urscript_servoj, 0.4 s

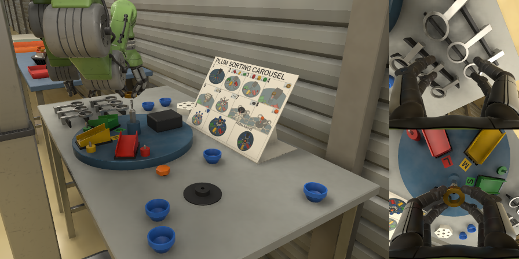R joints -58 -26 66 78 105 165 33, 265 100 185, 0 0 -100, -64 77 0, 25, tips 19 -20 146, 18 21 146, -18 19 146, -18 -20 145. L joints 70 -27 43 95 123 144 11, 184 483 102, 0 0 -100, -75 66 0, 72, tips 18 44 146, 18 -44 147, -18 -44 146, -18 44 147. Torso joints 795. Base. Camera -105 -919 489, 49 78 -39, 85 -53 0
servoj([-1.0151, -0.4468, 1.1476, 1.3630, 1.8282, 2.8765, 0.5767]) # right
rq_move(205) # right
set_thumb([0.019, -0.020, 0.146]) # right
set_index([0.018, 0.021, 0.146]) # right
set_middle([-0.018, 0.019, 0.146]) # right
set_ring([-0.018, -0.020, 0.145]) # right
servoj([1.2200, -0.4674, 0.7468, 1.6568, 2.1403, 2.5181, 0.1996]) # left
rq_move(110) # left
set_thumb([0.018, 0.044, 0.146]) # left
set_index([0.018, -0.044, 0.147]) # left
set_middle([-0.018, -0.044, 0.146]) # left
set_ring([-0.018, 0.044, 0.147]) # left
set_torso([0.795])
set_base([0.000, 0.000, 0.0000])

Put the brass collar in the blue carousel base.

servoj([-1.0098, -0.4169, 1.0153, 1.3891, 2.0462, 2.6337, 0.7899]) # right
rq_move(235) # right
set_thumb([0.018, -0.011, 0.143]) # right
set_index([0.020, 0.007, 0.141]) # right
set_middle([-0.016, 0.008, 0.142]) # right
set_ring([-0.016, -0.008, 0.141]) # right
servoj([1.2200, -0.4728, 0.7612, 1.6549, 2.1284, 2.5333, 0.1877]) # left
set_thumb([0.018, 0.045, 0.146]) # left
set_index([0.018, -0.043, 0.147]) # left
set_middle([-0.018, -0.045, 0.146]) # left
set_ring([-0.018, 0.045, 0.147]) # left
set_torso([0.791])
set_base([0.000, 0.000, 0.0001])
